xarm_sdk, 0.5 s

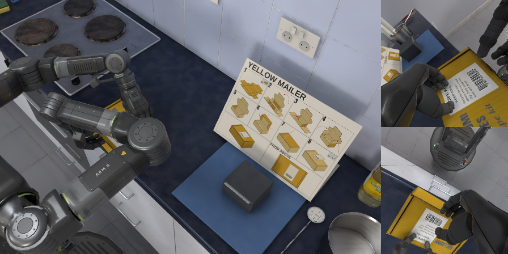R 359 -19 130, 80 -19 -57, -55 14 -82, 30, tips 15 24 124, 21 70 125, 4 70 125, -12 71 122, -27 72 109. L 478 -38 96, -9 2 -100, 20 98 0, 34, tips 15 -22 124, 21 -72 125, 4 -71 125, -12 -72 122, -27 -73 109. Base. Camera -13 -681 1108, 47 38 -80, 63 -78 1
right.set_servo_cartesian([358.5, -18.6, 130.4, -124.8, 0.4, -103.6])
right.set_gripper_position(270)
right.move_thumb(14.5, 24.2, 124.5)
right.move_index(21.2, 69.5, 125.3)
right.move_middle(4.4, 69.9, 125.0)
right.move_ring(-12.3, 70.6, 121.5)
right.move_little(-27.0, 72.2, 108.7)
left.set_servo_cartesian([478.0, -38.5, 96.3, -179.9, -5.5, 168.2])
left.set_gripper_position(303)
left.move_thumb(14.9, -22.3, 123.9)
left.move_index(21.1, -71.6, 125.3)
left.move_middle(4.0, -71.4, 125.2)
left.move_ring(-12.3, -71.9, 121.6)
left.move_little(-27.0, -73.5, 109.0)
base.move(0.0, 0.0, 0.0)

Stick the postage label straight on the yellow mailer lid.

right.set_servo_cartesian([330.0, -89.7, 158.9, -135.3, 3.7, -121.6])
right.set_gripper_position(272)
right.move_thumb(14.7, 24.9, 124.4)
right.move_index(21.2, 69.6, 125.3)
right.move_middle(4.4, 69.7, 125.0)
right.move_ring(-12.3, 70.9, 121.5)
left.set_servo_cartesian([473.2, -36.6, 90.3, -181.3, -3.1, 170.8])
left.set_gripper_position(344)
left.move_thumb(15.4, -22.1, 124.0)
left.move_index(21.1, -71.8, 125.3)
left.move_middle(4.0, -80.3, 128.2)
left.move_ring(-12.3, -72.5, 121.6)
left.move_little(-27.1, -73.6, 109.0)
